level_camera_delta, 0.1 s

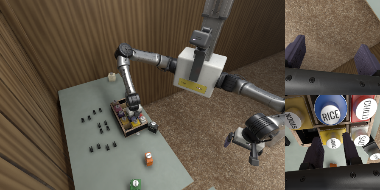R -55 837 635, 0 100 -1, 86 1 51, 38. L 430 627 305, 0 100 0, -86 0 52, 94. Camera 961, 0 70 72, 100 0 0

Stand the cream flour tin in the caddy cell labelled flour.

R476495550501489500500 L500501501500500500500
